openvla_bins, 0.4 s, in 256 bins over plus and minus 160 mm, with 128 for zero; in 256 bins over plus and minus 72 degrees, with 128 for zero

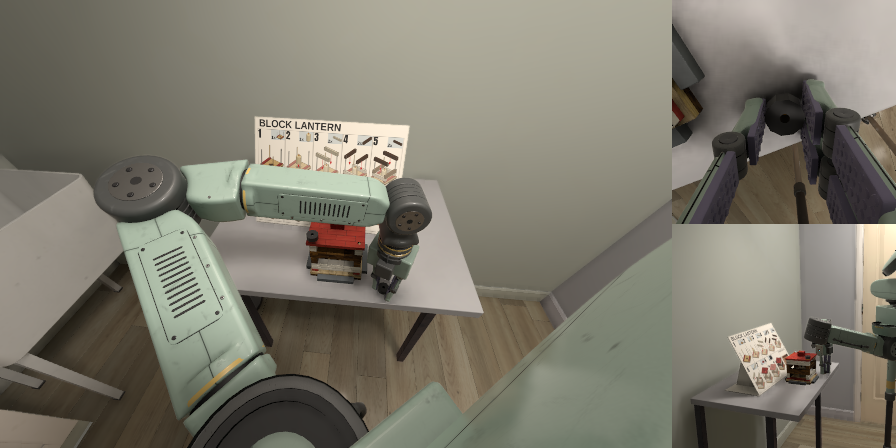R 111 145 546, 1 71 71, 86 36 -36, 24. Base. Head -30 45. Camera 1330, 0 -71 -71

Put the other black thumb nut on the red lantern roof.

127 109 111 128 127 127 35 128 128 128 128 128
